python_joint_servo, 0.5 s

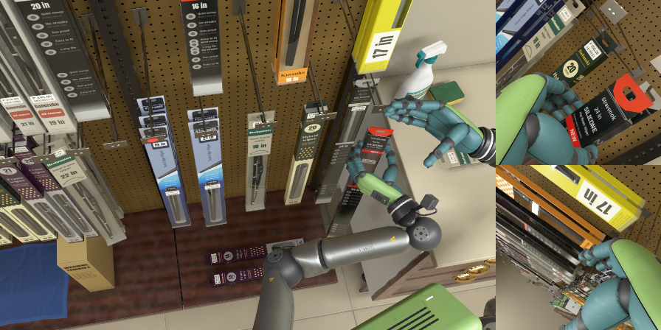R joints 66 53 -20 119 107 -39 89, 419 -119 1486, -23 96 17, 97 21 10, 96, tips 15 -12 123, 21 106 124, 4 106 125, -13 107 122, -28 104 102. L joints 57 -17 -69 96 -46 -115 145, 521 -145 1229, 95 -30 -6, -30 -95 -1, 47, tips 16 -16 124, 21 -77 125, 4 -77 125, -12 -78 121, -28 -74 109. Camera 54 269 2260, 42 -11 -90, -21 -98 2
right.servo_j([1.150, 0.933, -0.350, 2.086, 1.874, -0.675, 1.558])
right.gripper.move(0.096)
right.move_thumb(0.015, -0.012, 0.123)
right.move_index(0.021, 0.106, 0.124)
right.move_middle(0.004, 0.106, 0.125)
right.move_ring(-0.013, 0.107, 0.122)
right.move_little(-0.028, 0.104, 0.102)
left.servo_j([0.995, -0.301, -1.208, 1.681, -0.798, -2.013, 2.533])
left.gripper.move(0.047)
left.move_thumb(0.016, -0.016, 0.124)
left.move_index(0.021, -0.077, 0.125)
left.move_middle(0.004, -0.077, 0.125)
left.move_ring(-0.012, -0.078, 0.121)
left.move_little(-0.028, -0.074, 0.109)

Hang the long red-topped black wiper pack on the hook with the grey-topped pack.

left.servo_j([1.158, -0.268, -1.208, 1.587, -0.603, -1.997, 2.628])
left.gripper.move(0.032)
left.move_thumb(0.017, -0.026, 0.123)
left.move_index(0.021, -0.073, 0.125)
left.move_middle(0.004, -0.075, 0.125)
left.move_ring(-0.012, -0.076, 0.121)
